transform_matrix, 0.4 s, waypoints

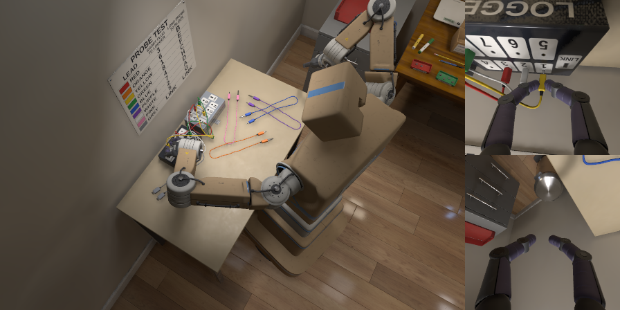R 383 -373 157, 53 -27 -80, 45 89 0, 21, tips 0 -19 146, 0 18 146. L 548 363 78, 71 13 -69, -27 96 -11, 6, tips 0 11 145, 0 -11 146. Base. Camera -151 604 1389, 33 -28 -90, -68 -73 -2
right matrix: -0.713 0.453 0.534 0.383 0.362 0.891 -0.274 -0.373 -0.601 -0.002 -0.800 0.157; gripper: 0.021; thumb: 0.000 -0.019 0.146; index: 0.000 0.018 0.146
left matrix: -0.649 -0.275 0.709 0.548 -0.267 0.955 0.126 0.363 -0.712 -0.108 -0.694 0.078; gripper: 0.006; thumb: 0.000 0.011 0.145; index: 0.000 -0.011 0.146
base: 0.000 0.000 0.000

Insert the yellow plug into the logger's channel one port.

right matrix: -0.713 0.453 0.535 0.383 0.361 0.891 -0.274 -0.373 -0.601 -0.002 -0.800 0.157; gripper: 0.020; thumb: 0.000 -0.020 0.146; index: 0.000 0.019 0.146
left matrix: -0.652 -0.275 0.707 0.548 -0.267 0.955 0.125 0.364 -0.710 -0.107 -0.696 0.064; gripper: 0.000; thumb: 0.000 -0.012 0.133; index: 0.000 0.024 0.125
